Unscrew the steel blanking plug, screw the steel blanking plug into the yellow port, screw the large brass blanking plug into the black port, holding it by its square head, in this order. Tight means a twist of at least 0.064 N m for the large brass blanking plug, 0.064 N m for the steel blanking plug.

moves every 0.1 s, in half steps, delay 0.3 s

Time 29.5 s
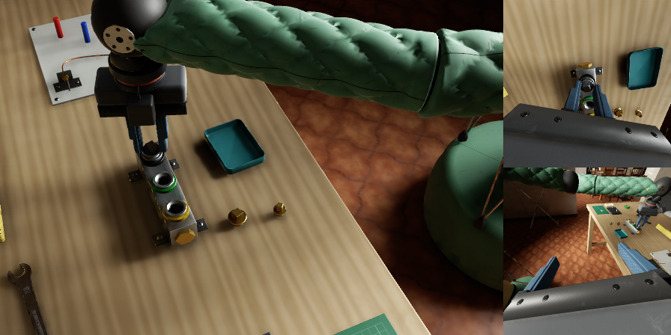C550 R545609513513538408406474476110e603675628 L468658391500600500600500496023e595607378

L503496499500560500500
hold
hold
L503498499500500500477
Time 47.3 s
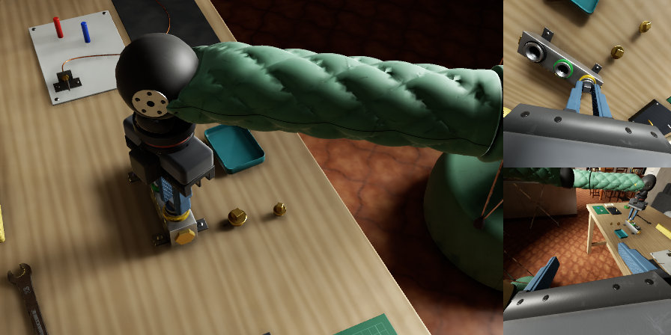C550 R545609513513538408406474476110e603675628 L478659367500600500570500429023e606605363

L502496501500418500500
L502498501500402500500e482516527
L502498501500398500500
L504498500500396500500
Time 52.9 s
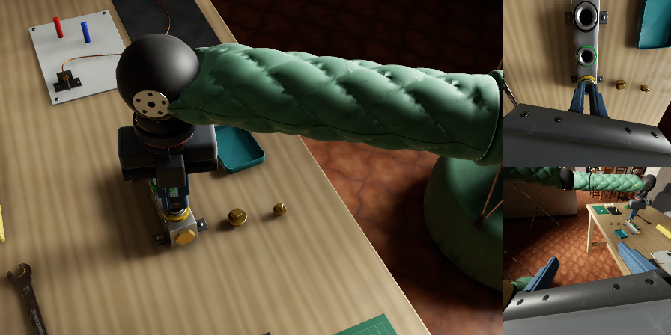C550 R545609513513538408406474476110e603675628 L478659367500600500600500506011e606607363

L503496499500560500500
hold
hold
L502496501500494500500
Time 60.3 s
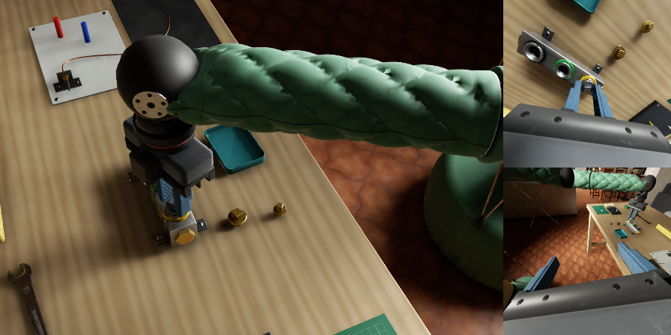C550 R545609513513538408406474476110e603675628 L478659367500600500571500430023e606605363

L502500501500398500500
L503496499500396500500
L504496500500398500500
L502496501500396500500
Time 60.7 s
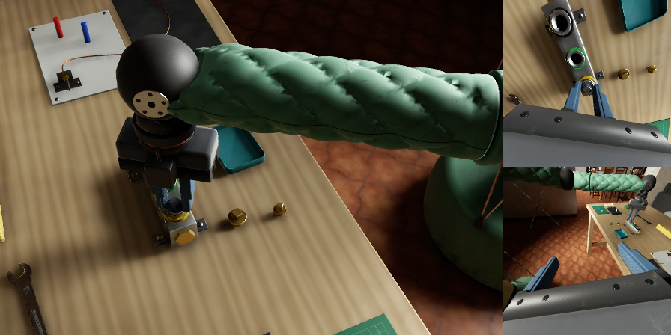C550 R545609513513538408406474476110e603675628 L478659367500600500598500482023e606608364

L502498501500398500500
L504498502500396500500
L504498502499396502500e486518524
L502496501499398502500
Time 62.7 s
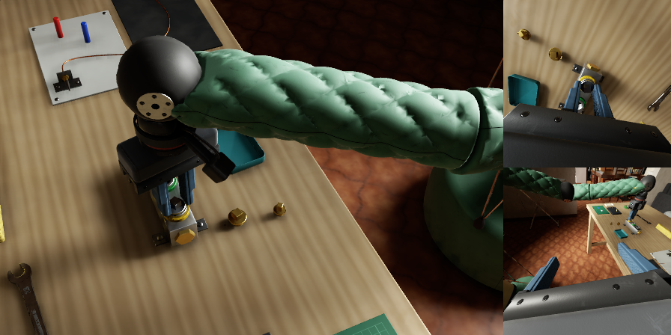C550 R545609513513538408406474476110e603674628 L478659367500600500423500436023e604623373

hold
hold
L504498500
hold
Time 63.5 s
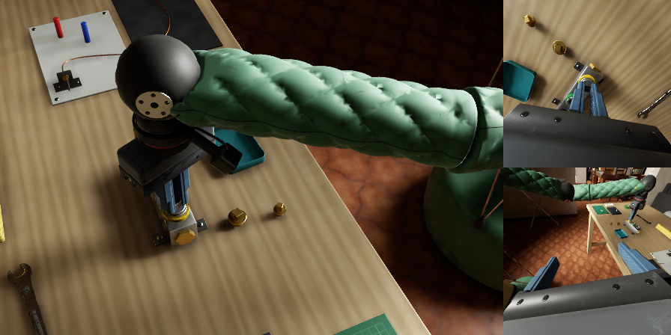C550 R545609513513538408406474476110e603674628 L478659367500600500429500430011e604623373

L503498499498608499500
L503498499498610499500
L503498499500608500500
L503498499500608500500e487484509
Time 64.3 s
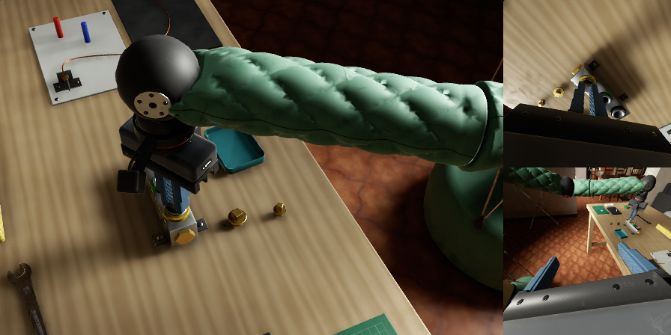C550 R545609513513538408406474476110e603675628 L478659367500600500423500564011e605616369

L500498500500610500500
L500498500500610500500e484488514
L500498500501604503500
L501498503501590503500
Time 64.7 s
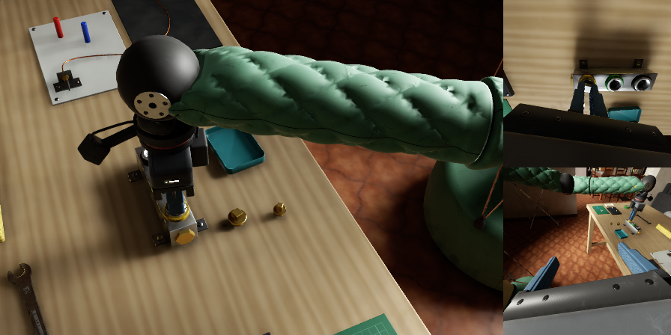C550 R545609513513538408406474476110e603675628 L478659367500600500484500599011e605613367

L501498503500568500500
L501498503500550500500
L501498503502532501500
L501498503500522500500
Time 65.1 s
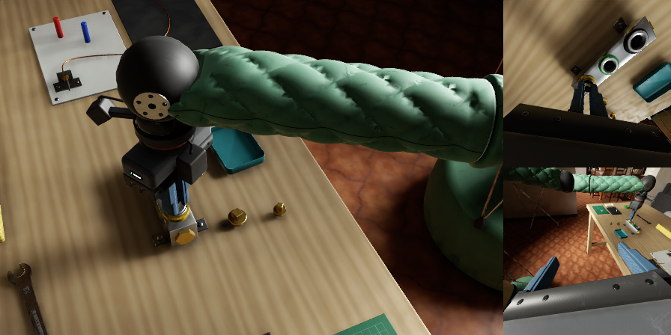C550 R545609513513538408406474476110e602675628 L478660367500600500556500583011e606610365

L501498503499514502500
hold
L501498503502502501500
hold
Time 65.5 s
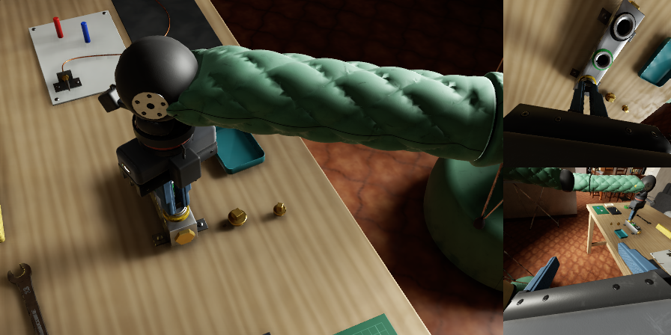C550 R545609513513538408406474476110e602675628 L478660367501600499578500562011e605609365

hold
L504496502500500500500
hold
hold
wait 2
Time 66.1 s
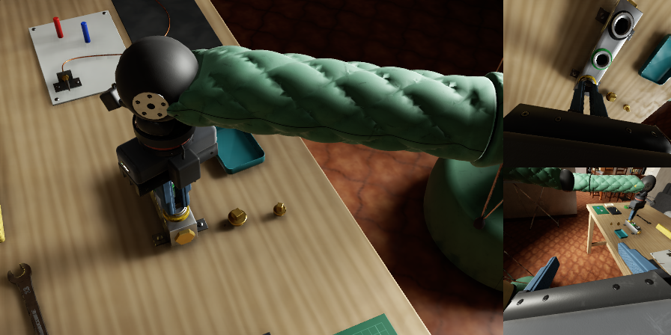C550 R545609513513538408406474476110e603675628 L478660367500600500579500561011e606609365

hold
hold
hold
L504496500500500500523
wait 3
L502494501500498500500
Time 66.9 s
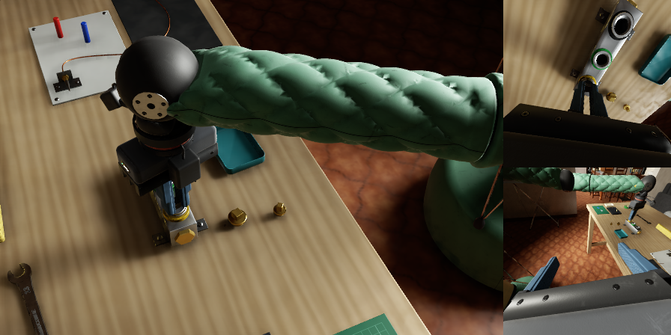C550 R545609513513538408406474476110e603675628 L478660367500600500579500561011e606609364

L499484502500490500500
L501472503502480501500
L510460503501464503500
L521458504499450502500
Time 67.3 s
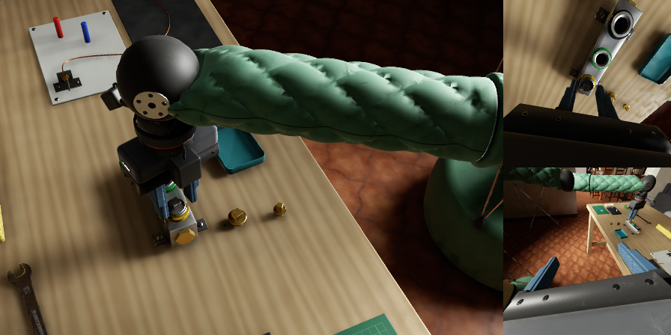C550 R545609513513538408406474476110e603675628 L479659367500600500579500561034e606609364

L533470505500440500500
L543484508500432500500
L550494507500430500500
L550498507501428498500
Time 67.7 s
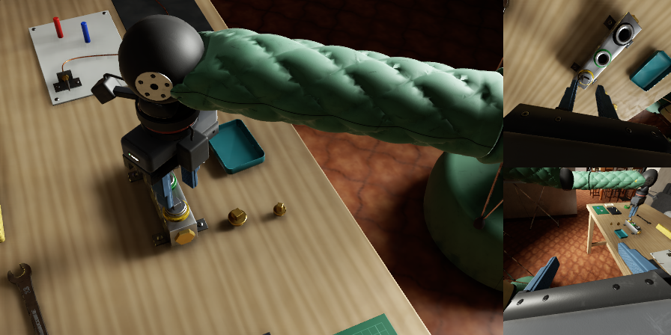C550 R545609513513538408406474476110e603675628 L480653367500600500565500576034e608608362

L552498508503428499500e526534488
L549506509502430501500
L538528505500436500500
L527548504501446498500
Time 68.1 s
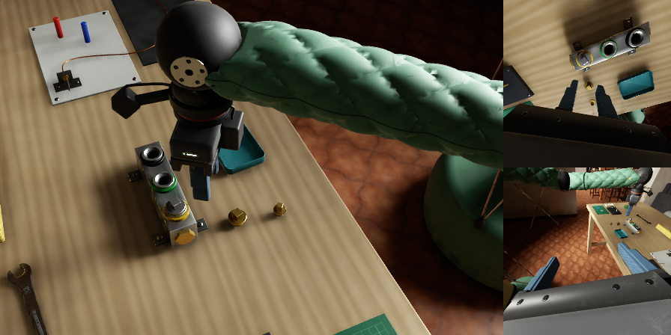C550 R545609513513538408406474476110e603675628 L490651369500600499512501599034e616612355

L514552503501464498500
L506540501500480500500
L502522501500488500500
L502512501
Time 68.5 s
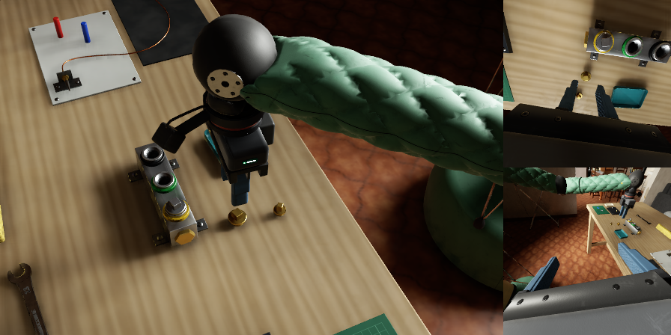C550 R545609513513538408406474476110e602675628 L498657370500600500464500593034e623620352

L502504501500498500500
hold
hold
hold
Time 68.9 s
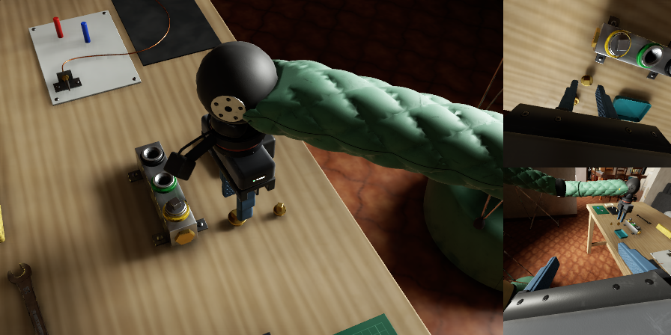C550 R545609513513538408406474476110e602675628 L499664370500600500454500589034e624623353

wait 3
L501496503
hold
hold
L502496501500498500494
L502496501500484500500
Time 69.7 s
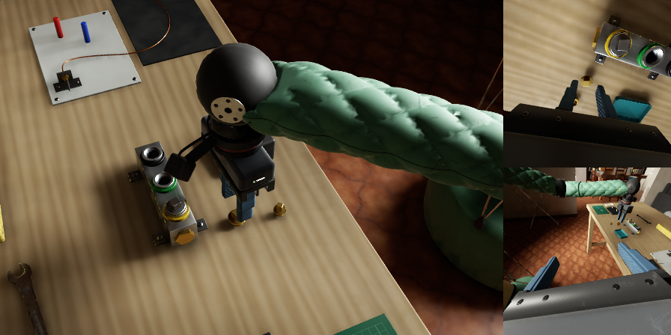C550 R545609513513538408406474476110e602675628 L498664370500600500454500589034e624623353

L502500501499472502500
L504508502499472502500
L504516502500478500500
L502516501
L502514501
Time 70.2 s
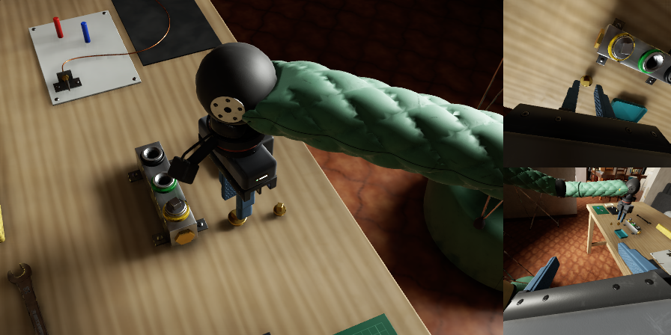C550 R545609513513538408406474476110e602675628 L498664370500600500445500583028e624624353

L502510501
L502506501
L502502501
hold
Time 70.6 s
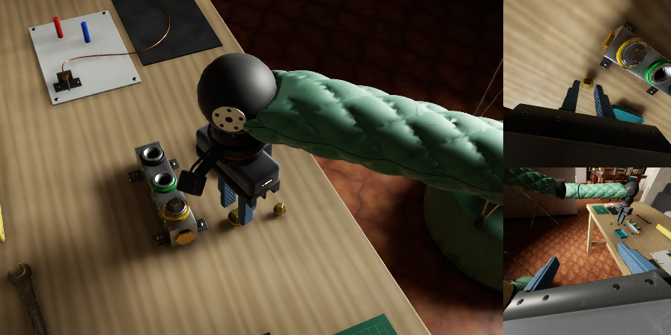C550 R545609513513538408406474476110e602675628 L498668370500600500437500577028e624626354

L502496501500500500472
hold
hold
hold
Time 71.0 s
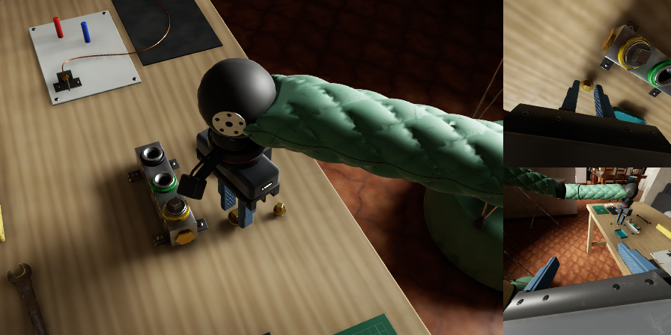C550 R545609513513538408406474476110e602675628 L498669370500600500437500578028e624626354

hold
hold
L502488501
L502474501
L502452501
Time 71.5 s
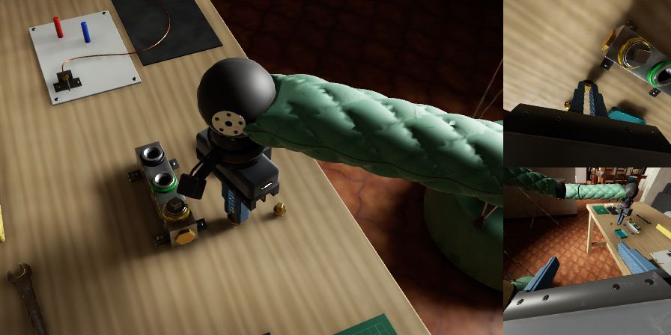C550 R545609513513538408406474476110e602675628 L498669370500600500437500577011e624626354

L498436504
L485430513
L468434524e445476538
L451454536
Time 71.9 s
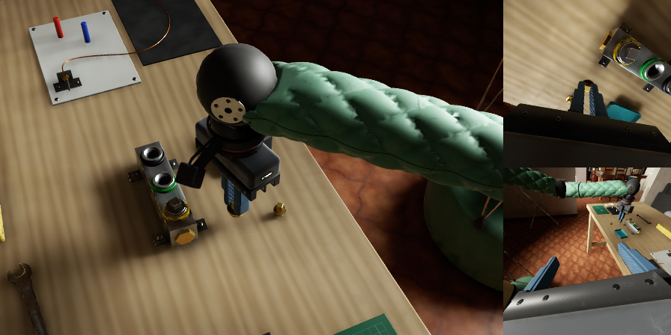C550 R545609513513538408406474476110e602675628 L498664370500600500437500577011e624624354

R501498503 L440474544
L437488547
L434494547
L434498547
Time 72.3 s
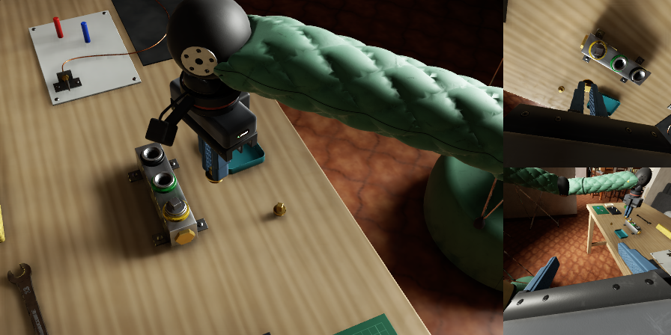C550 R545609513513538408406474476110e602675628 L490652376500600500437500577011e615619359

L440502544
L452506534
R504496497 L469512522
L487512509
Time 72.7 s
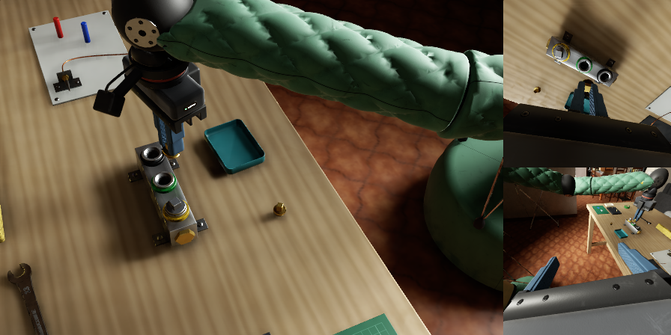C550 R545609513513538408406475476110e603675628 L474651386501600500437500577011e601614372

L499510502
L504506497
hold
hold
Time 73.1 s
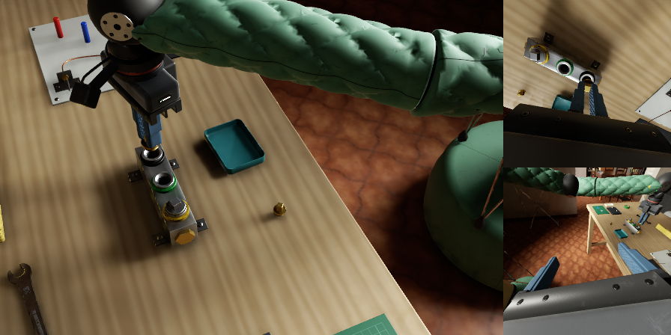C550 R545609513513538408406475476110e602675628 L468654391500600500437500578011e595612381

R502498501 L502496501
hold
hold
hold
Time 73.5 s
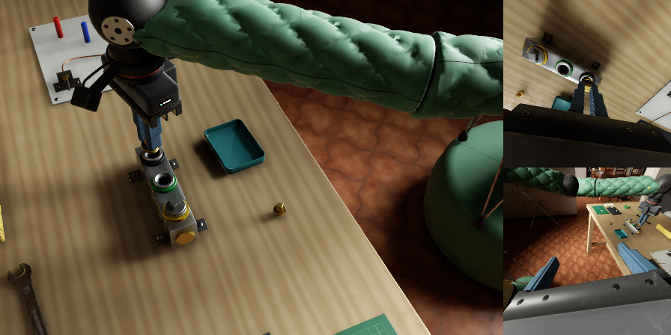C550 R545609513513538408406474476110e603675628 L468655391500600500437500578011e595612381

hold
L506498496
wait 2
L503496499
hold
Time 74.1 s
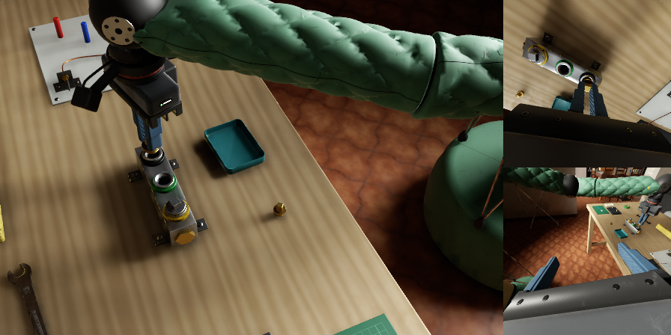C550 R545609513513538408406474476110e603675628 L468655391500600500437500577011e595612381

hold
L503502499
L503508499
L503510499
L502506501500506500500
L504502497498544499500
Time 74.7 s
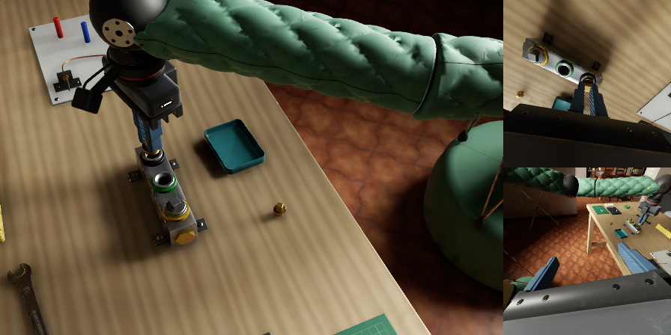C550 R545609513513538408406474476110e603675629 L468656391500600500437500577011e595612380

L503500499500584500500
L504500497500600500500
L504500497500602500500e487492518
L504500497500604500500
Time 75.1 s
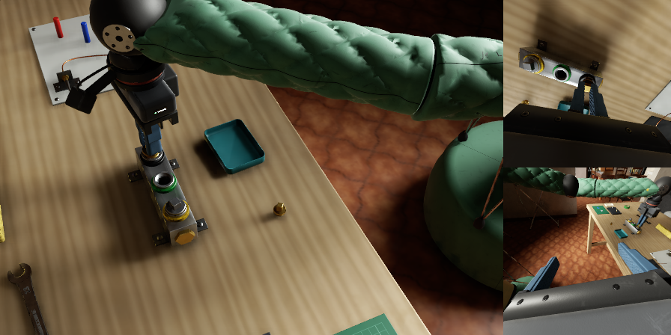C550 R545609513513538408406474476110e603674628 L468657391500600500457500590011e595612381

L503500499500604500500
L503500499500606500500
L503500499500604500500
L503500499500604500500
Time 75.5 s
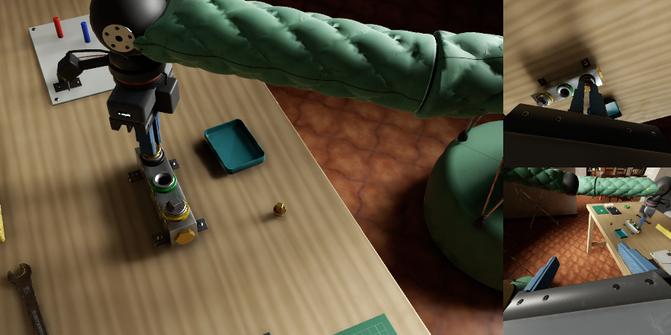C550 R545609513513538408406474476110e603674629 L468658391500600500533500594011e595610379

L503500499500606500500
L503500499500606500500
L503500499500602500500
L504500500500604500500e486498520
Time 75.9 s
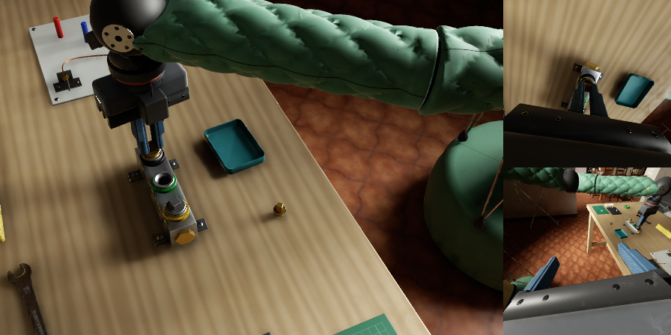C550 R545609513513538408406474476110e603674628 L468658391500600500591500542011e595607378

L504500500500604500500
R504496497 L504500500500606500500
L504500500500598500500
L504500500500560500500
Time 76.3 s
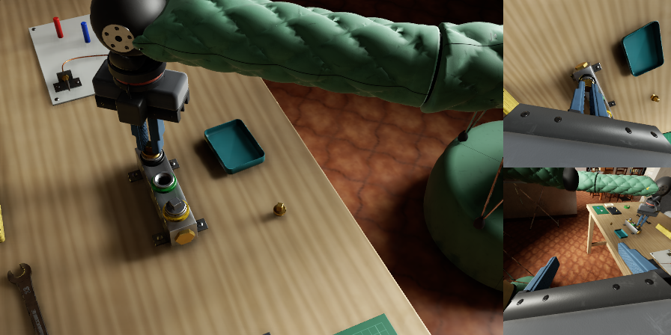C550 R545609513513538408406474476110e603674628 L468658391500600500594500465011e595605377

hold
hold
hold
L504496500500500500500
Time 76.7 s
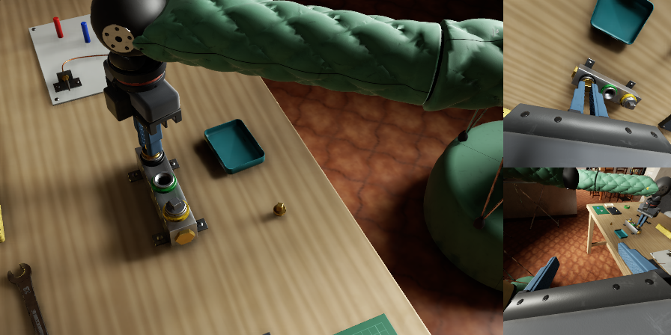C550 R545609513513538408406474476110e603674628 L468658391500600500560500420011e595603376

hold
hold
hold
L504496500500500500500
hold
hold
hold
L504496500500500500512
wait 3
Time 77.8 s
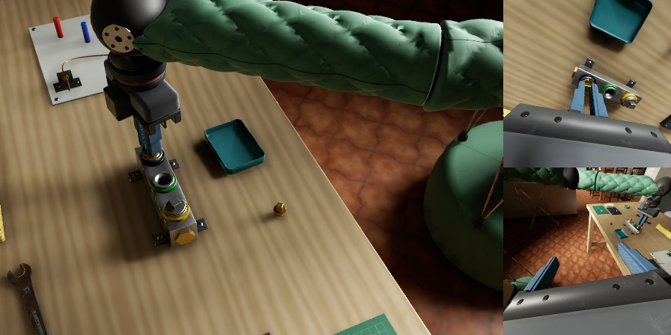C550 R545609513513538408406474476110e603674628 L468658391500600500559500419011e595603376

L503496499500488500500
L503498499500450500500
L503500499500414500500
L503498499500400500500
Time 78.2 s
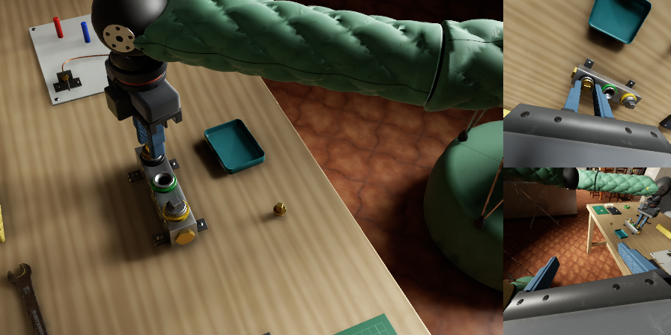C550 R545609513513538408406474476110e603674628 L468658391500600500560500420023e595603376

L503496499500396500500
L503496499500398500500
L503496499500398500500
L504498500499398502500e487518527
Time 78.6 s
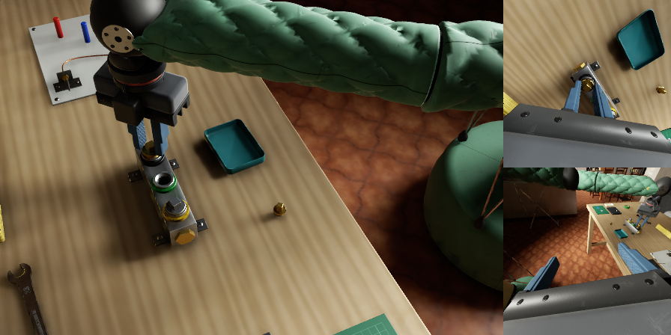C550 R545609513513538408406474476110e603674628 L468658391500600500592500462023e595604377

L504498500499396502500
L503498499502396501500
L503496499502398501500
L504498500500398500500
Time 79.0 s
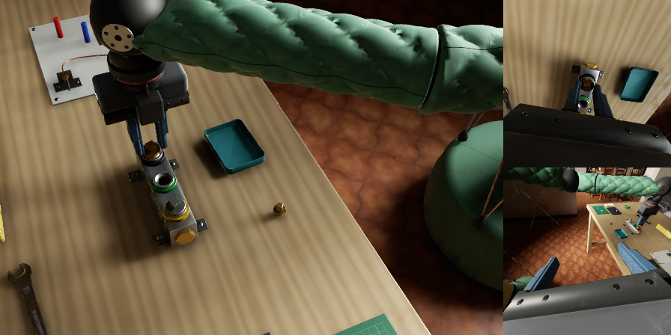C550 R545609513513538408406474476110e603674628 L468657391500600499592500538023e595606378

L503496499500398500500
L503496499500396500500
L504498500500398500500e486514529
L503496499500398500500
